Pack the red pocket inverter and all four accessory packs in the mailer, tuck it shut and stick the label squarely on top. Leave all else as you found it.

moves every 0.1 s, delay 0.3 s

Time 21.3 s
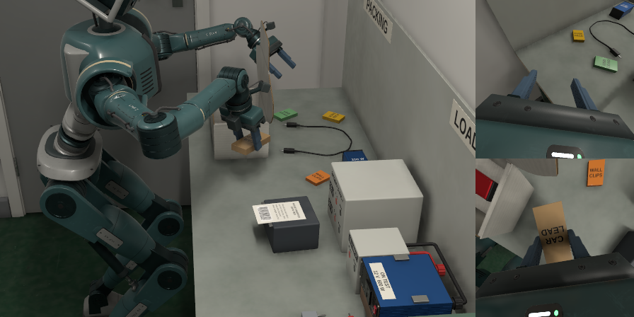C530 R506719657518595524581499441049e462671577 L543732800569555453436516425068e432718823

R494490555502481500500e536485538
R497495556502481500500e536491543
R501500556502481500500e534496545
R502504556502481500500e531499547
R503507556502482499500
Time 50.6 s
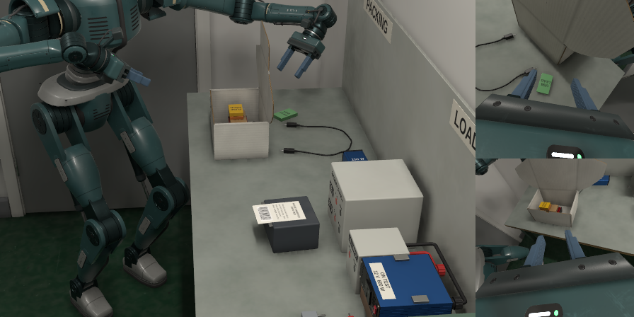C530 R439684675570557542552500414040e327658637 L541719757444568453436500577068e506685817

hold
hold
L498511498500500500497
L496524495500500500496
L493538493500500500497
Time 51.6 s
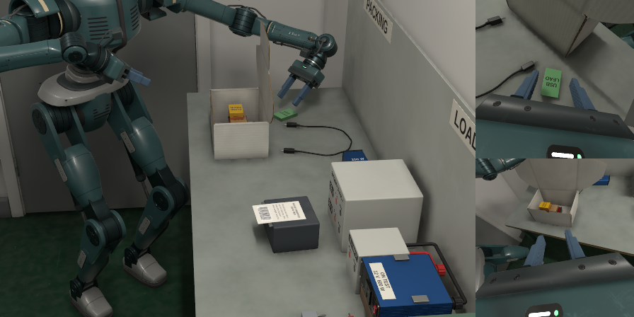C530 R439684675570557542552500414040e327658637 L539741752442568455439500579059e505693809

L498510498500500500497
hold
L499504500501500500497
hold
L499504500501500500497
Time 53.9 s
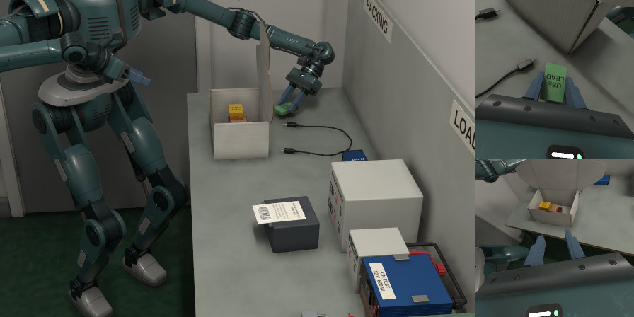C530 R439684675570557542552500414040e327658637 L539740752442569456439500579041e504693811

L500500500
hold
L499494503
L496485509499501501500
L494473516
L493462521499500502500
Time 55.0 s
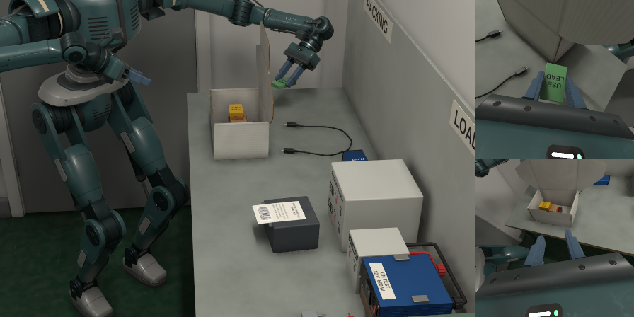C530 R439684675570557542552500414040e327658637 L535719762442567454438500579041e502682827

L493448512502488498500
L489449503503487497500e482426525
L483452493504487497500e479426516
L476460484504488497500e477443511
L468470477504489498500e479461508
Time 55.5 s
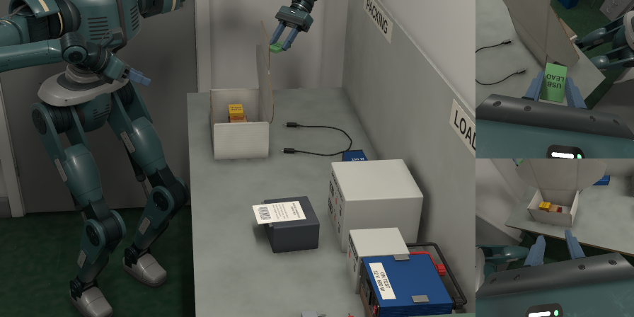C530 R439684675570557542552500414040e327658637 L531692770453571447425500567041e495654843

L463481473502490499500e481473507
L459492471501490499500e481476506
L458504471500488500500
L461515471499485500500
L468525472497483501500
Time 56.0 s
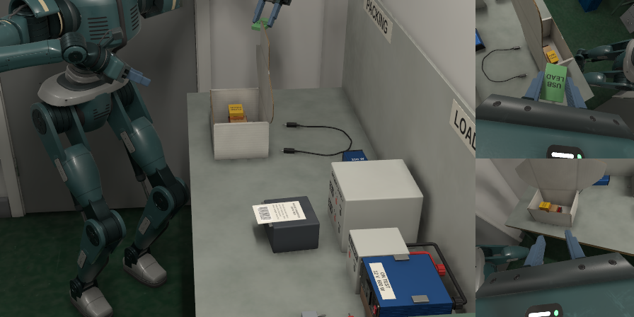C530 R439684675570557542552500414040e327658637 L515676759468576444413500550041e484632848

L478534472497482501500
L487538474497483500500
L495538476496485500500e517486477
L500536478496486500500
L504536480496487500500
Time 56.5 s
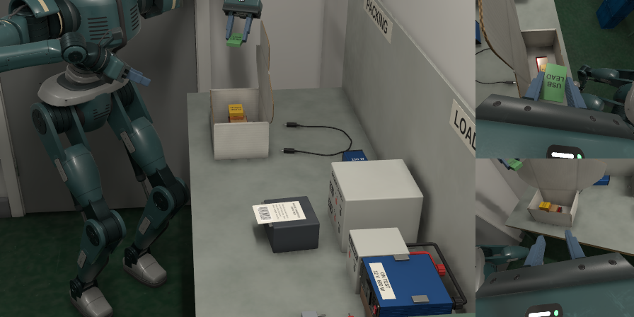C530 R439684675570557542552500414040e327658637 L498688744485575435403499522041e482624845

L506535480496488500500
L507532482496490499500
L507527485497492499500
L506519490498494499500
L503509495
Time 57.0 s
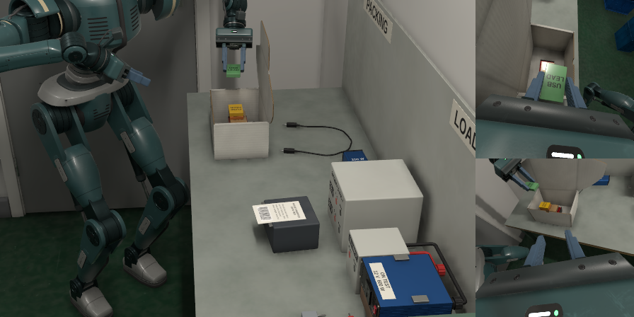C530 R439684675570558542552500414040e327658637 L498707732501570429400499498041e495615821

hold
L501500500
hold
L500506499
L500517495
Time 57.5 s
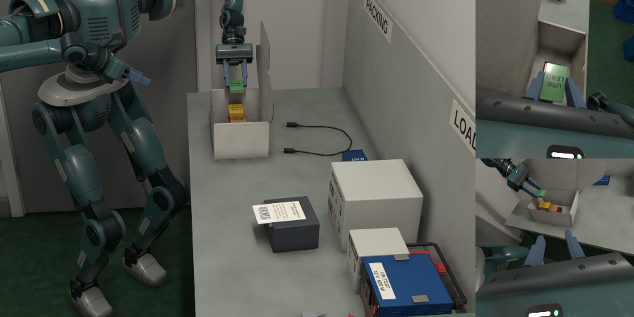C530 R439684675570557542552500414040e327658637 L499714728506568427400500492041e499615812

L501526494
L501529495
L500526498
L500521499
L500515500500500500515
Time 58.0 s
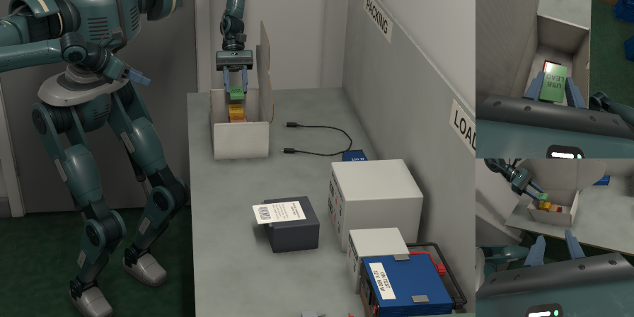C530 R439684675570557542552500414040e327658637 L499720727506568427400500492041e504619807

hold
hold
hold
hold
hold
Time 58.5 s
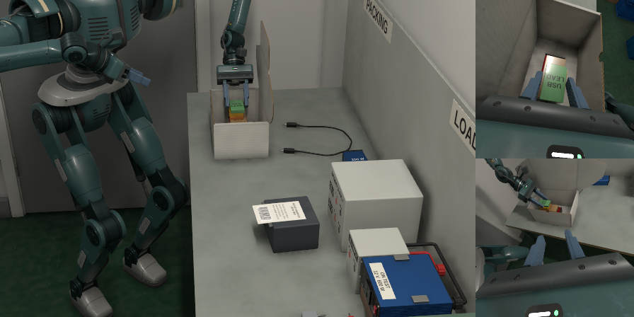C530 R439684675570557542552500414040e327658637 L499730726506568427400500492055e509627802

R502504489499500502500 L500488502
R504509476497500505500 L499475502499501500500
R506514462495500508500 L494467497497506500500
R508518453494500510500 L488467492495512500484
R509519449493500511500 L484472487494516501500
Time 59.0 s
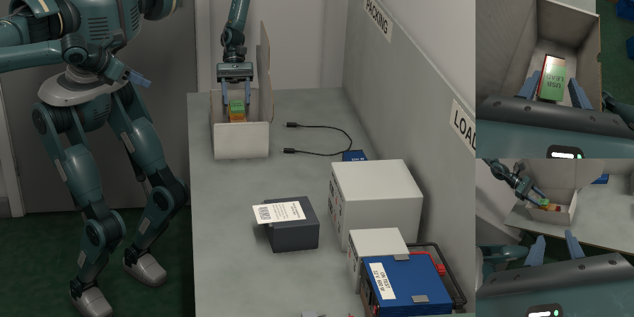C530 R440685670568560541552500414040e328658637 L499725727505568427400500493056e506624806

R509518450493501511500 L482478484494518501500
R507513460494501509500 L482480488494518501500
R505509472496500506500 L483477497493518501500
R503505486498500503500e509496498 L487468512494514501500e479568551
L491462525496510501500e466574551
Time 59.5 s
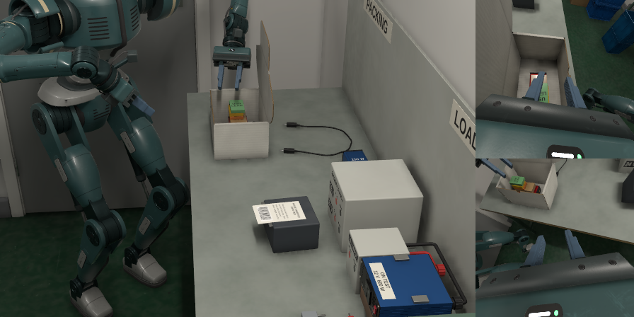C530 R444694646556576534551500414040e339659633 L491710720483560422402499521040e504637827

L497460534499505501500e461577537
L503463538502502500500e464567522
R500500499 L507474535503500500500e472547512
L507485527502498500500
L505494516501498501500
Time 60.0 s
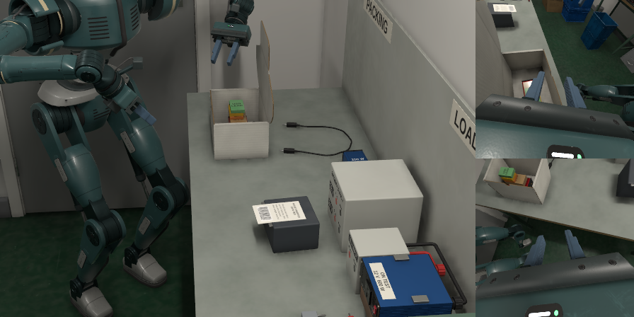C530 R445696642554578532552500414040e341658633 L489691734471556423406501535040e487675848

L502498506
hold
hold
hold
B500498504
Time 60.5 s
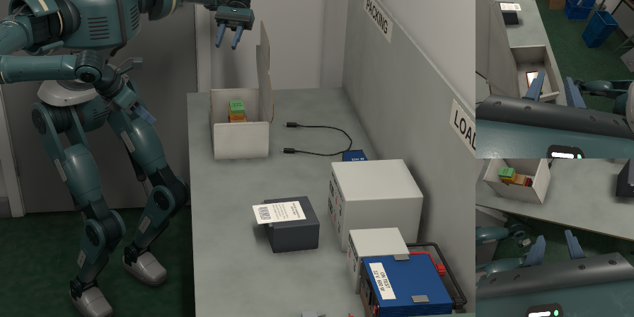C530 R445696642554578532551500414040e341658633 L491687742473557423406500533040e481683850

B501494511
B502490519
B503485528
B504481537
B505476545
B506473551
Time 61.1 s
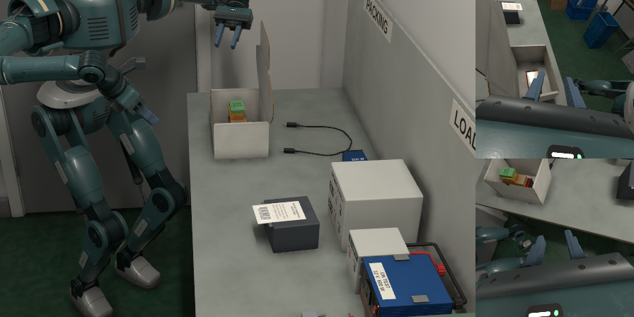C530 R448695642552578534555500416040e345658627 L490687743476557422404500530040e474683851

B506470557
B507468562
B508466566
B508464569
B508463571
